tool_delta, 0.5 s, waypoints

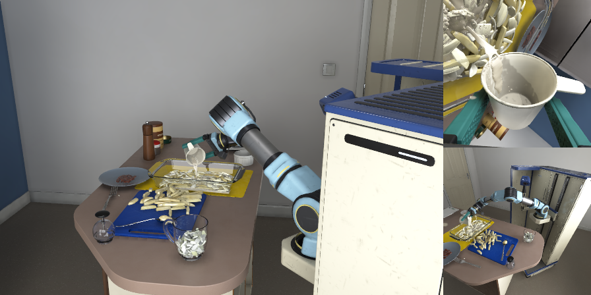R -127 556 1676, -87 41 25, -48 -82 -31, 70. Camera 1618, 0 30 95, 100 0 0

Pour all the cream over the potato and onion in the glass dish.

R500501500500500472498
